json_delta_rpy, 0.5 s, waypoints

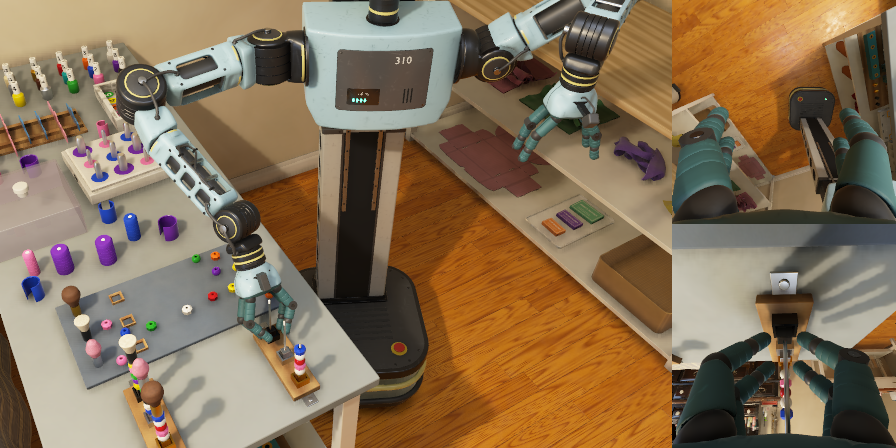R 521 -249 52, 51 26 -82, -43 90 2, 26, tips 18 -21 131, 19 21 131, -19 18 130, -19 -18 130. L 386 277 361, 0 0 -100, 0 -100 0, 112, tips 19 66 131, 19 -66 131, -19 -66 131, -19 66 131. Base. Camera 1334 -246 1076, -73 10 -68, 10 99 4

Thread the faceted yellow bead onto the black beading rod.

{"right": {"position": {"x": -114.7, "y": -54.5, "z": 0.1}, "rotation": {"roll": -5.1, "pitch": 6.4, "yaw": 33.1}, "thumb": {"thumb_x": 0.0, "thumb_y": -0.2, "thumb_z": 0.0}, "index": {"index_x": 0.0, "index_y": 0.4, "index_z": -0.1}, "middle": {"middle_x": 0.0, "middle_y": 3.2, "middle_z": 0.8}, "ring": {"ring_x": 0.0, "ring_y": -3.0, "ring_z": 0.6}}, "left": {"position": {"x": -0.3, "y": -0.1, "z": 0.1}, "rotation": {"roll": 0.0, "pitch": -0.1, "yaw": 0.0}}, "base": {"forward": 0.0, "left": -0.1, "turn_left": 0.0}}
